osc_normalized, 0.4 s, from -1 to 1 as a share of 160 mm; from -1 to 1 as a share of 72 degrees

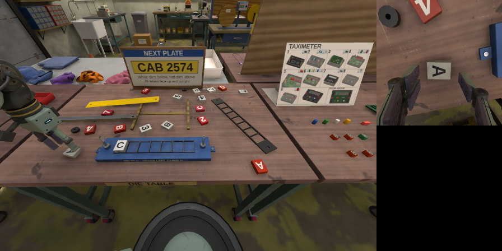R 512 432 54, -1 1 -100, -24 -97 0, 64. Base. Head 0 45. Camera 237 0 422, 71 0 -71, 0 -100 0

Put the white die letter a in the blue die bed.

[0.002, 0.004, -0.125, 0.000, 0.000, 0.000, -0.06, 0.000, 0.000, 0.000, 0.000, 0.000]
